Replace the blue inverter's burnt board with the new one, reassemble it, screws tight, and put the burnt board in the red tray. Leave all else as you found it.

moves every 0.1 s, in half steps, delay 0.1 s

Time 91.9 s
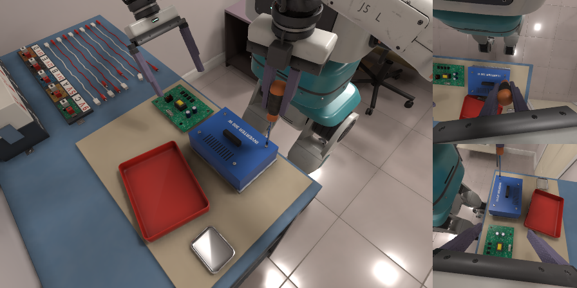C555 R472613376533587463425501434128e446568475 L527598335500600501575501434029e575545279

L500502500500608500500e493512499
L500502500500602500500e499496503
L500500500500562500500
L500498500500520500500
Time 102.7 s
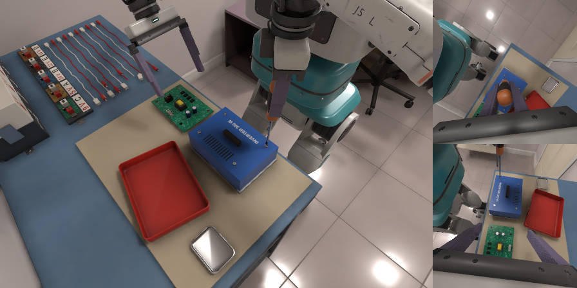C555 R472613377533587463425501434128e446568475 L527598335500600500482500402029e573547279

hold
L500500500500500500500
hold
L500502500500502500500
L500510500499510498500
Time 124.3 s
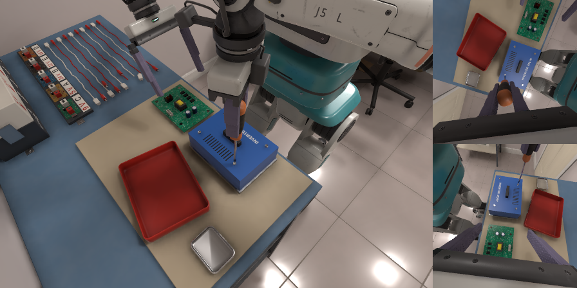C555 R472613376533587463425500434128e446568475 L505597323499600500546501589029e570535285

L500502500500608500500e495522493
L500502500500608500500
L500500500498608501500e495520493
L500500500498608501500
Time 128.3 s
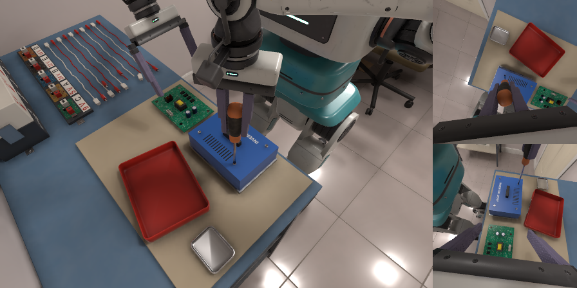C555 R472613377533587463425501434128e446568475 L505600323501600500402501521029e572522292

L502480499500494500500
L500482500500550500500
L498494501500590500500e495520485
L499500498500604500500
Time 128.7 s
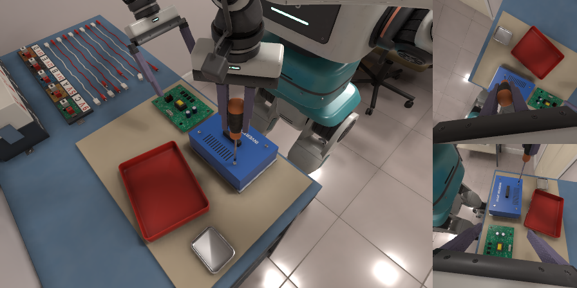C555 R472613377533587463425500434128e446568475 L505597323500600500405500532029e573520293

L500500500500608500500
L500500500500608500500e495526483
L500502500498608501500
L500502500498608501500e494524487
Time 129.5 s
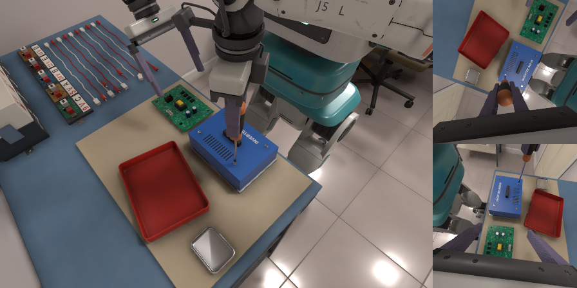C555 R472613376533587463425500434128e446568475 L505597323500600499540501592029e571532286

L500500500500608500500
L498500501500608500500e494522492
L500502500500608500500
L500502500500608500500e495522493
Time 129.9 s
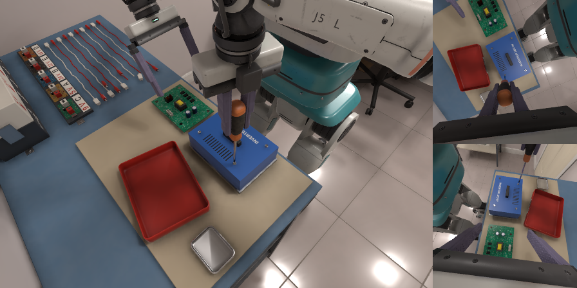C555 R472613377533587463425501434128e446568475 L505597323499600500595501531029e569538284

L500500500500610500500
L500500500498610501500
L501502502500608500500e494518496
L501500502500608500500
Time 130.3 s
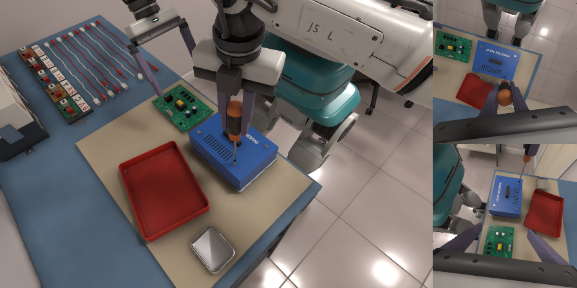C555 R472613377533587463425500434128e446568475 L505598323500600500587501450029e568543282

L500500500500608500500
L500502500500608500500e492518497
L500500500500602500500
L500500500500564500500
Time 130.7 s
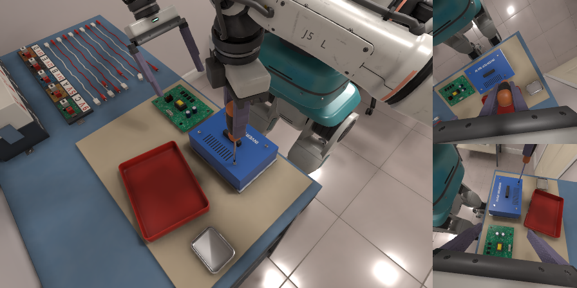C555 R472613376533587463425500434128e446568475 L505598323500600501522501402029e566547282

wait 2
L500500500500500500500
hold
L500500500500502500500
L500510500500510500500
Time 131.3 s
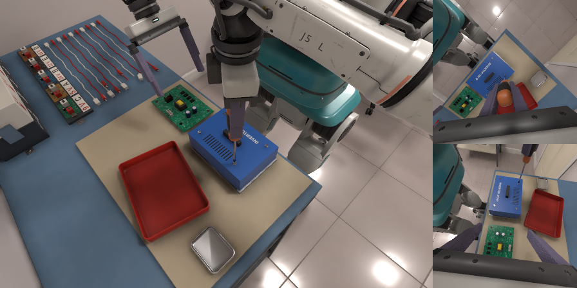C555 R472613377533587463425501434128e446568475 L505598323500600501504501400029e565549281

L500518500
L500512500500466500500e504494500
L500506500500418500500e509484500
L500506500500398500500
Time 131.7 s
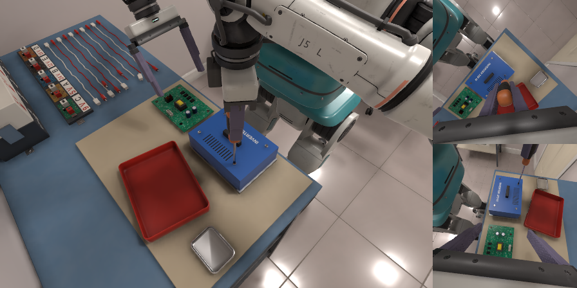C555 R472613377533587463425500434128e446568475 L505600323500600501510501401029e565549281

L500506500500394500500
L500506500500392500500e510480502
L500506500500392500500
L500506500500392500500
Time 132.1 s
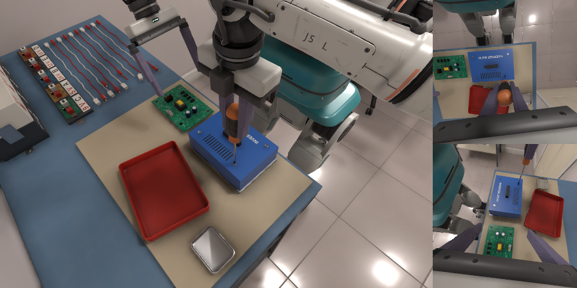C555 R472613377533587463425500434128e446568475 L505600323500600501578501437029e567545282

L500506500500392500500e508482503
L499506498500392500500
L499504498500392500500
L499504498500392500500e507480506
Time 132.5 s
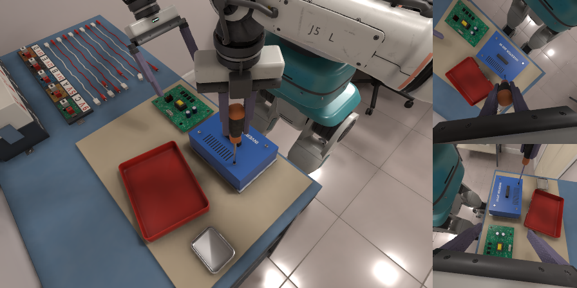C555 R472613377533587463425500434128e446568475 L505600323499600500599501514029e569541283

L500504500500392500500
L500504500500392500500e507472510
L500504500500392500500
L500504500500392500500
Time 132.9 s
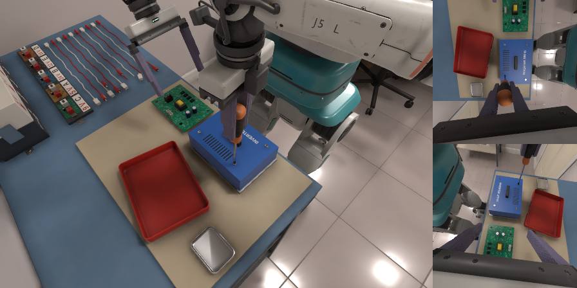C555 R472613377533587463425500434128e446568475 L505600323499600500557500582029e570536284

L500504500500392500500e503476512
L500504500500392500500
L500504500500394500500e504474514
L500504500500394500500
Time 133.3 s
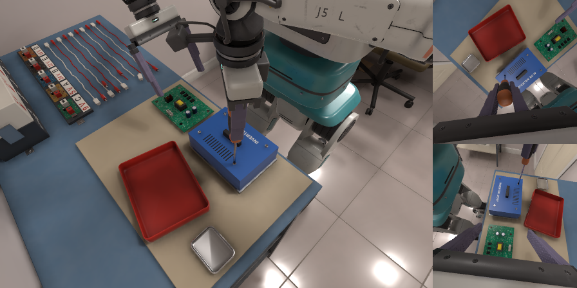C555 R472613377533587463425500434128e446568475 L505600323499600500479500598029e571531286

L500504500500392500500e503474516
L500504500500392500500
L500504500500392500500e504472518
L500504500502392499500
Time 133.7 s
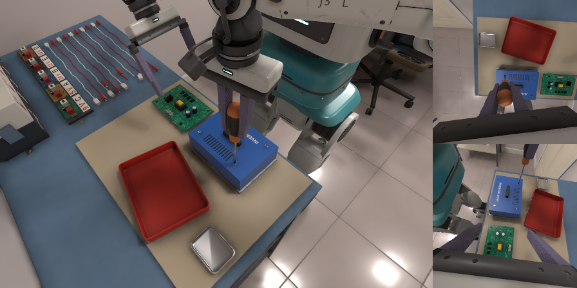C555 R472613377533587463425501434128e446568475 L505600323500600499420500560029e572526290

L500504500500392500500e504472520
L500504500500392500500
L500500500500402500500e506470524
L500478500500444500500
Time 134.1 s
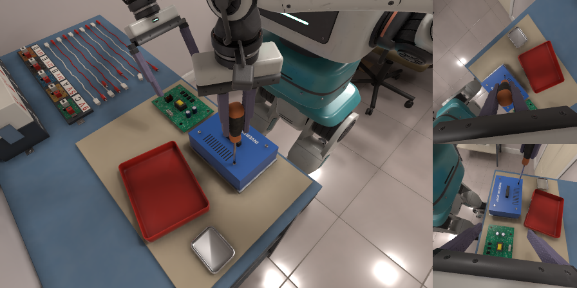C555 R472613377533587463425500434128e446568475 L505600323501600500401500483029e573519294

L500456500500488500500
L501466502500504500500
L502488499
L500498500
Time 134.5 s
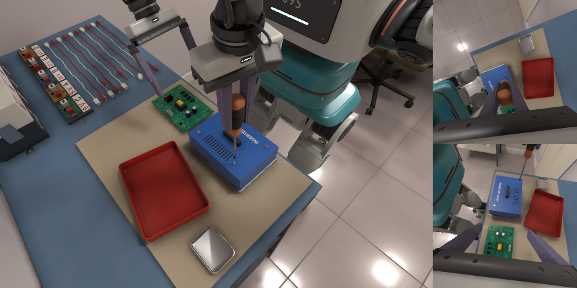C555 R472613377533587463425501434128e446568475 L505594323501600500412501452029e575516297

hold
hold
hold
L511494486
L525488467
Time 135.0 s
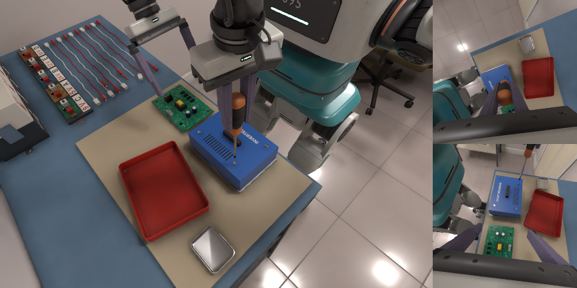C555 R472613377533587463425500434128e446568475 L505593323501600500412501452029e575516297

L544488446
R502500499500500500460 L558490429500498500500e573512473
R509504496503502503460 L567496419e580518474
R520510491508504508460 L569502418499498498500e578528475
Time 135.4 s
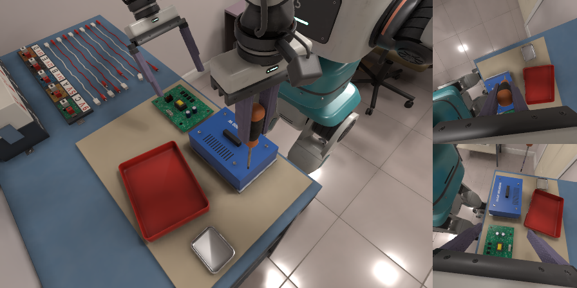C555 R472613376533587463425501434128e446568475 L514591312500600501413500452029e586518292

R534516483514506511460 L568504416499498498500e575534476
R545520478520510515460 L568504416499498498500e573536482
R553524477523512518460 L568504416499496498500e571536487
R555526476523512518460 L568504416e565548483
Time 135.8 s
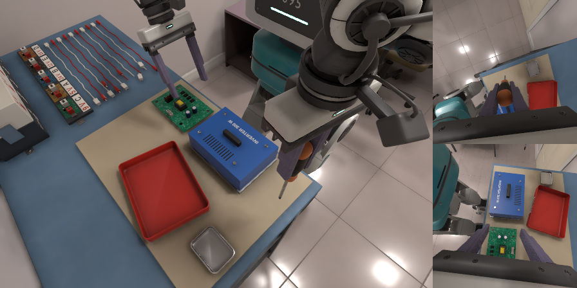C555 R479616373524593471421501438076e441567464 L529592293500600501413501450029e604525286

R557526475523512518467 L568504416497498499500e560556483
R558528477525512517500 L563506420e552548490
R556530478524514516500 L549504437499498498500e536532497
R550532480521512513500 L532500458e522518501
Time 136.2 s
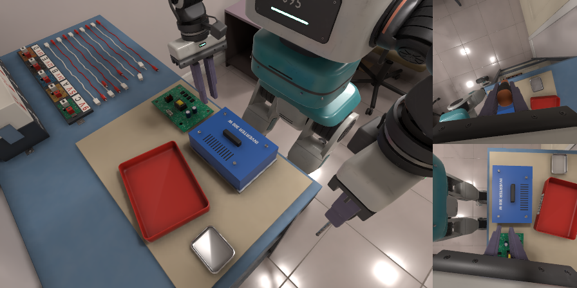C555 R492622368508599487416500446021e439562434 L544593275500600501414501449029e618537283

R537528486515508509500 L515498480e512508502
R525522491511512504500 L504498494e504500500
R512514497505548502500
R502506499500588500500
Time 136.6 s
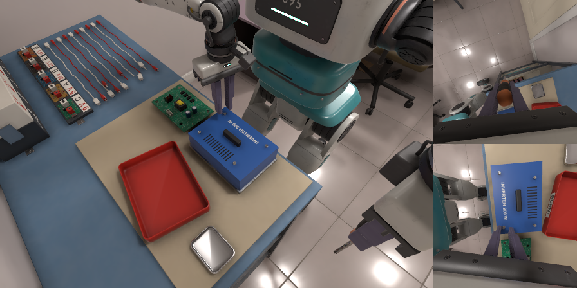C555 R500628364500600500411500454021e443561414 L549593269501600500414501448029e621539283

R500500500500606500500
R501500502500610500500
R500500500500610500500e498490505
R500500500500608500500
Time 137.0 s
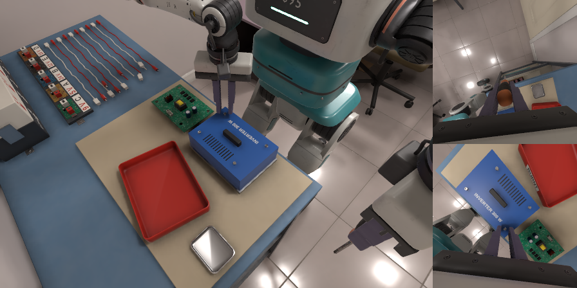C555 R501629364500600501404500526021e444560413 L549593269501600500414501448029e620539283

R500500500500608500500
R500500500500602500500e501490502 L500500500
R500504500500562500500
R500508500500520500500
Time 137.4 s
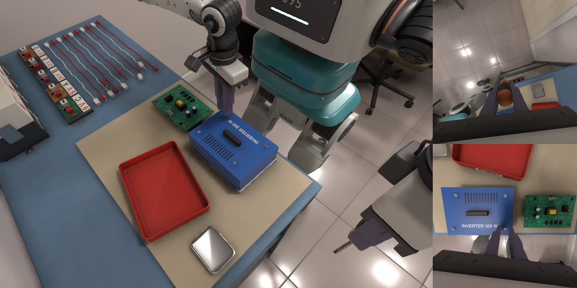C555 R500629364500600501445500584021e444558413 L549593269501600500414501448029e620539283

R500508500
hold
hold
hold
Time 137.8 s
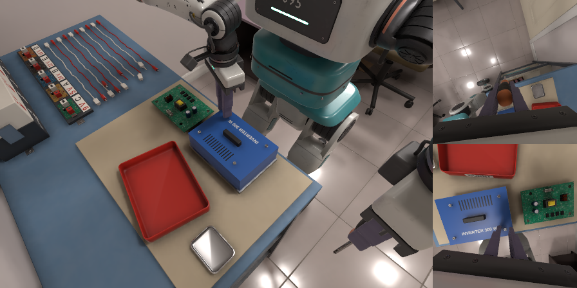C555 R500630364500600501461499592021e444558413 L549593269501600500414501448029e620539283

hold
R500508500498500501500
R499514503
R499512503
R500508500
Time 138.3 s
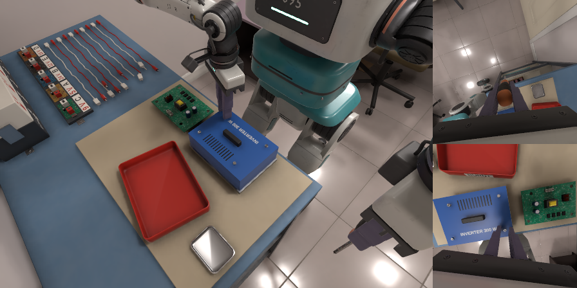C555 R500632364500600500461500592021e444559413 L549593269501600500414501448029e620539283

R500504500
hold
R500500500500500500479
hold
hold
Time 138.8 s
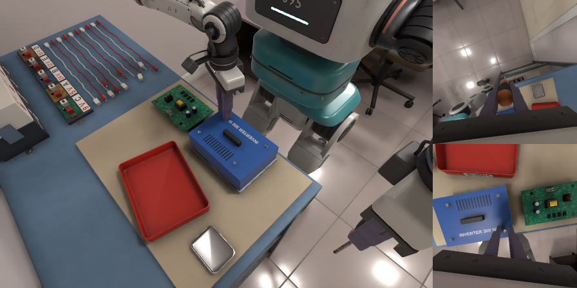C555 R500633364500600500461500592021e444560413 L549593269501600500414501448029e620539283

hold
R500500500500494500500
R500500500500458500500
R500500500500420500500
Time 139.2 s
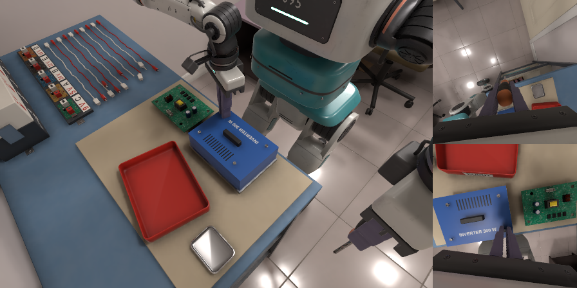C555 R500633364500600500460500592008e444560413 L549593269501600500414501448029e620539283

R500500500500406500500e500500500
R500500500500402500500
R500500500500402500500
R500500500500402500500
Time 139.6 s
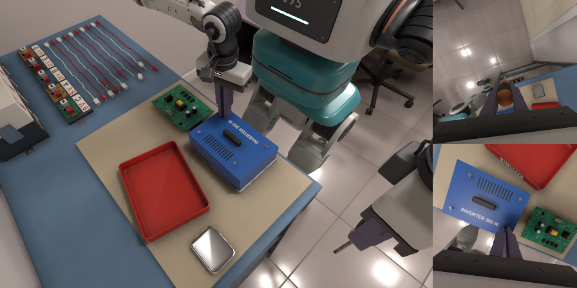C555 R500633364500600500411500546008e444560413 L549593269501600500414501448029e620539283

R500500500500402500500
R498500501500402500500
R498500501501402502500e498500501
R498500501501400502500
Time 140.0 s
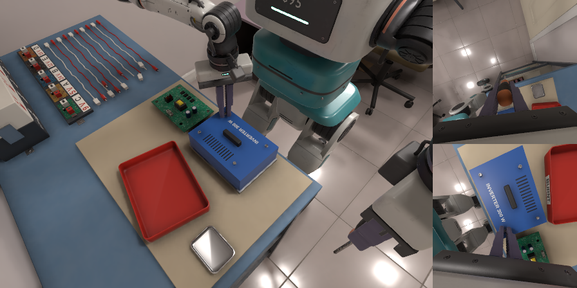C555 R501633364501600500404500473008e443562414 L549593269501600500414501448029e621539283

R498500501501400502500
R498500501500402500500e502496499
R498500501500402500500
R498500501500402500500
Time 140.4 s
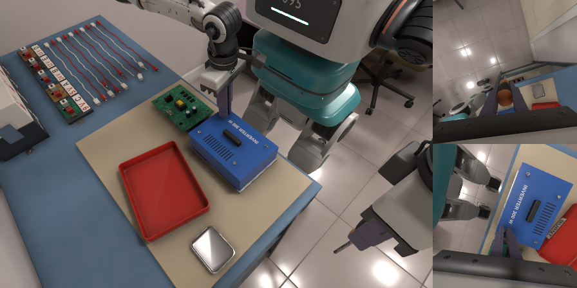C555 R501633364500600500449500414008e443562413 L549593269501600500414501448029e620539283

R498500501498402501500
R497500499498402501500
R497500499501402502500
R499500498501402502500e502498495
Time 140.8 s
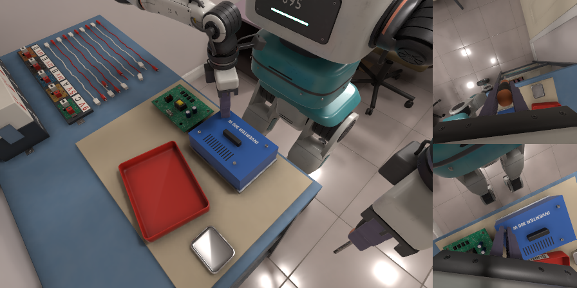C555 R501633365500600500522500403008e443564414 L549593269501600500414501448029e620539283

R499500498500402500500
R499500498500408500500
R499498498498444501500
R499496498498480501500
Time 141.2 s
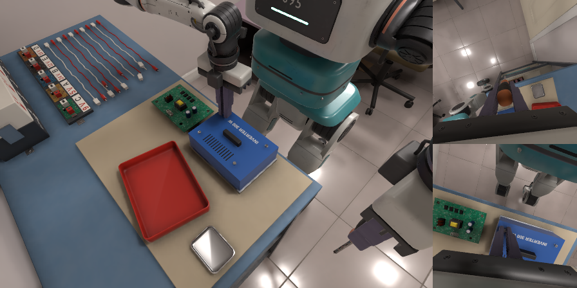C555 R500633365500600501582500443008e443564413 L549593269501600500414501448029e620539283

R499494498
R499494498
hold
hold
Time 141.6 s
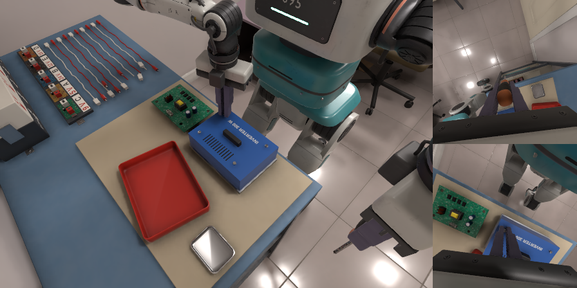C555 R500632364499600500587500450008e443564413 L549593269501600500414501448029e620539283

hold
R501498502500548500500
R501496502500594500500e500492500
R500496500500606500500
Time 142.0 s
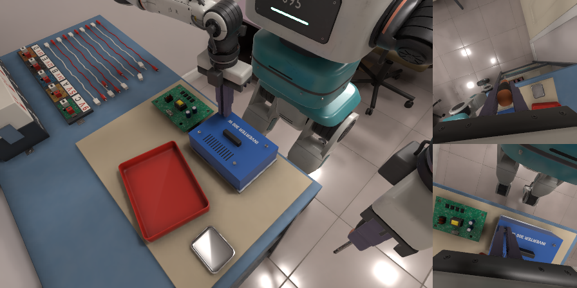C555 R500632364499600500571500430008e443564413 L549593269501600500414501448029e620539283

R500496500502608499500e500490500
R500496500502610499500
R500496500500608500500
R500496500500608500500e501488502
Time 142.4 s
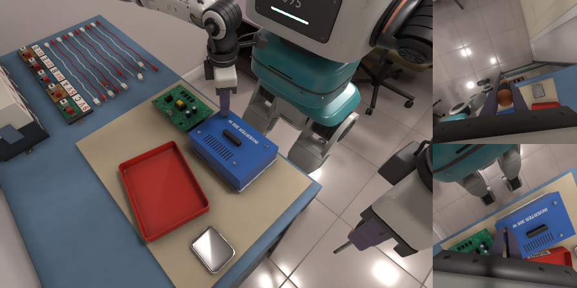C555 R500631364500600501496501400008e444562413 L549593269501600500414501448029e621539283

R500496500500602500500
R500496500500562500500
R498494505500522500500
R488486523500516500500
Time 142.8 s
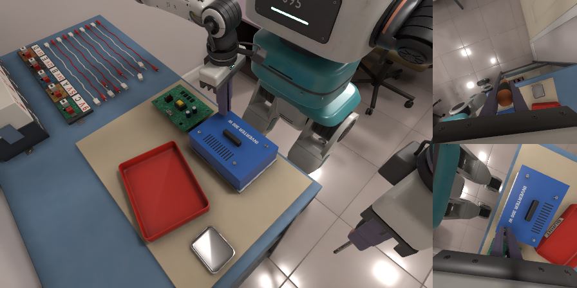C555 R500630365500600501442501419008e444560413 L549593269501600500414501448029e620539283

R479480542500524500500
R477496552500528500500
R480524548500526500500
R489558529502514499500
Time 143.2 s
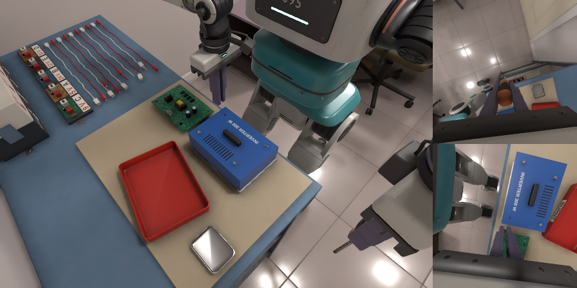C555 R496628374500600500428500431008e441559423 L549593269501600500414501448029e620539283

R495580509502504499500
R500582500e499540494 L500500500
R500568500
R500544500
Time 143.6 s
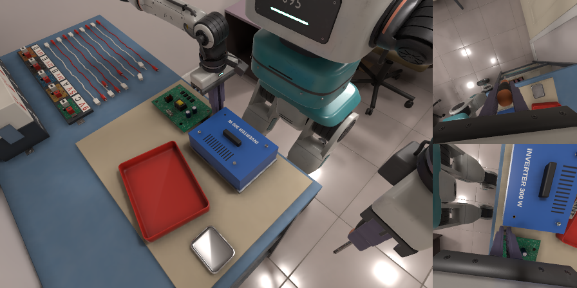C555 R495645376501600501425501434008e440567426 L549593269501600500414501448029e621539283

R500522500
R500510500
R500506500500502500513
hold
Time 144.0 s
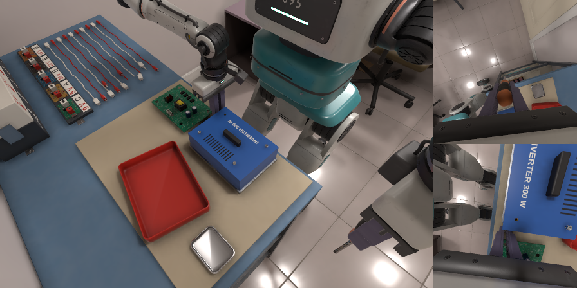C555 R495650376501600500425501434008e440571426 L549593269501600500414501448029e620539283

R500502500500500500500
hold
hold
hold
R500492500
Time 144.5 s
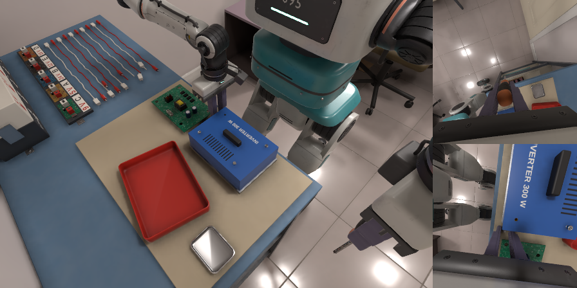C555 R495650376501600500425501434021e440571426 L549593269501600500414501448029e620539283

R500482500
R500470500
R500458500
R498438496
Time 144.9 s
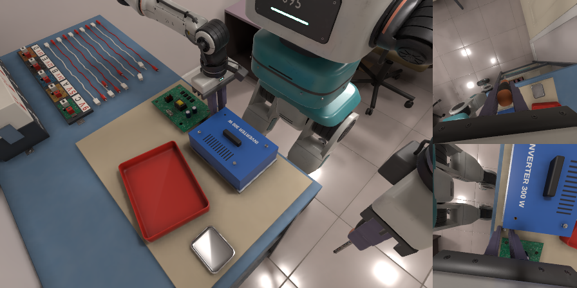C555 R495646376501600500425501434021e440569426 L549593269501600500414501448029e620539283

R497420493500502500500
R491408480500506500500
R481410462500508500500e509446490
R471436438500514500500
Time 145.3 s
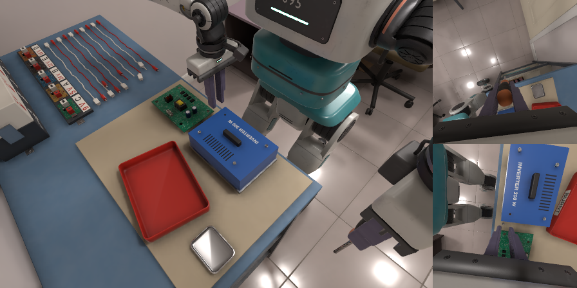C555 R494629374500600500423500436021e440560426 L549593269501600500414501448029e620539283

R462468418500518500500
R460506413502520499500
R463534420501520502500
R473544444499514503500
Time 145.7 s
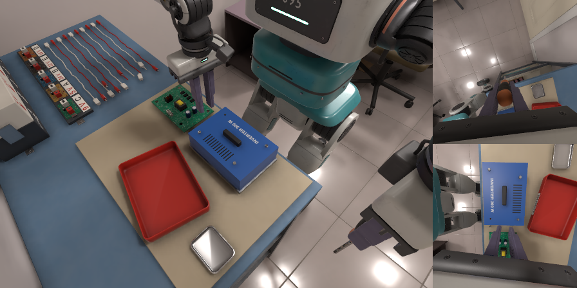C555 R486621357501600501416501446021e442556419 L549593269501600500414501448029e620539283

R486538467498514501500 L500500500501500502500
R493522483498550501500e500506496
R497510497498590501500e502494499
R500502500499606503500e501490502
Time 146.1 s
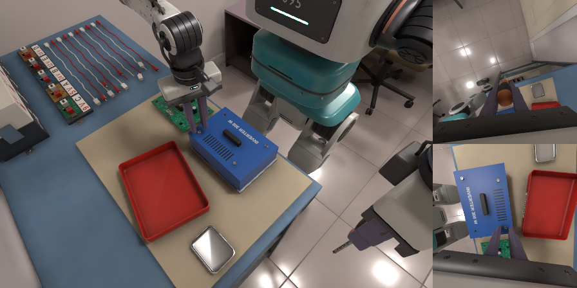C555 R482629349501600501406501466021e444559413 L549593269500600500414501448029e621539283

R500500500500608500500
R500500500500608500500 L500498500
R500502500500608500500e501488502
R500500500500608500500
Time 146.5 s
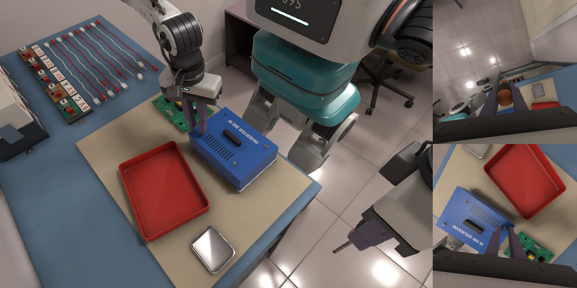C555 R482629349500600500411500546021e444558413 L549593269500600501414501448029e621539283

R500500500500602500500
R500506500500564500500
R500508500
R500506500
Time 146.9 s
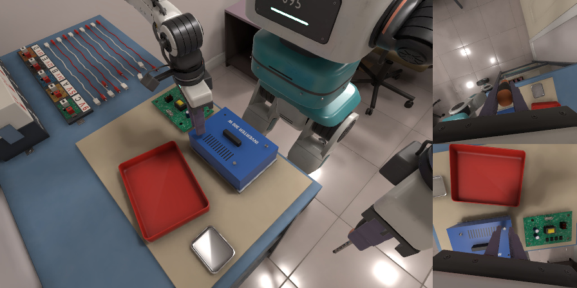C555 R482629349500600500461500592021e444556413 L549593269500600500414501448029e621539283

hold
R500500500500500500500
hold
hold
R500508500
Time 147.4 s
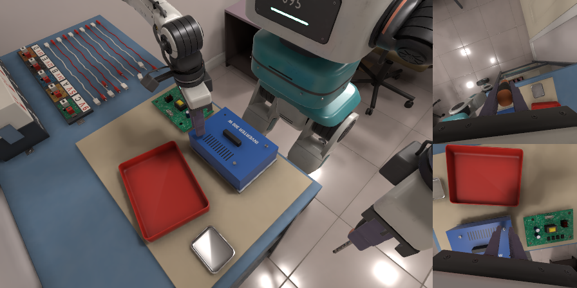C555 R482630349500600500462500592021e444557413 L549593269500600500414501448029e621539283

R500516500
R502516499
R500510500
hold
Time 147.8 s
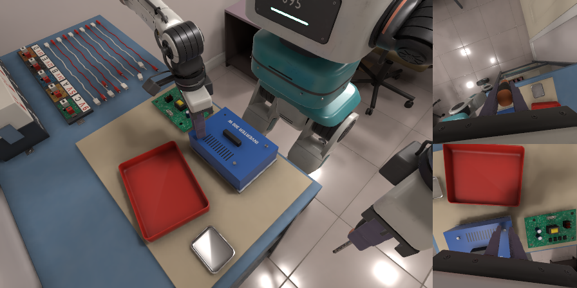C555 R482633349500600500462500592021e444558413 L549593269500600500414501448029e621539283

R500502500
R500500500500500500479
hold
hold
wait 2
